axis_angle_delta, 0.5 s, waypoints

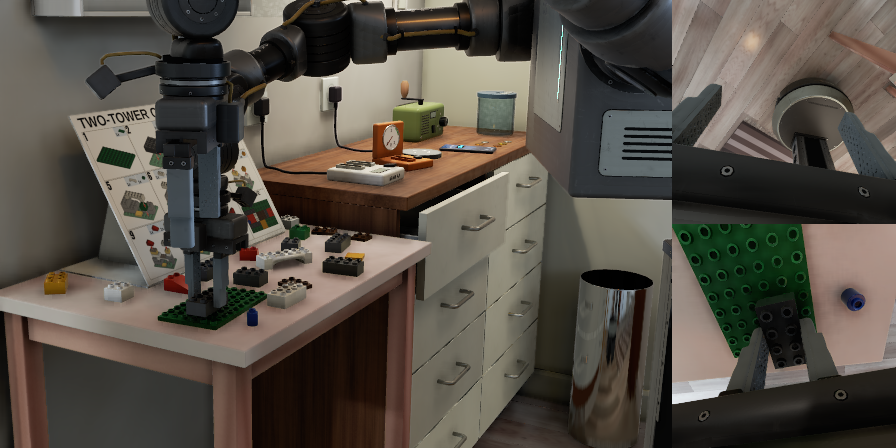R 586 -45 37, 0 1 -100, -95 32 0, 30. L 516 321 238, 0 0 -100, 0 -100 0, 110. Base. Camera 327 1155 441, 6 -97 -24, -100 -7 1

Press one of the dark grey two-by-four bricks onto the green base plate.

right position: 0.0 -0.1 -0.8; rotation: -0.65 -0.58 -0.48 0.5; gripper: 0.0
left position: 0.0 0.0 0.0
base: 0.0 0.0 0.0
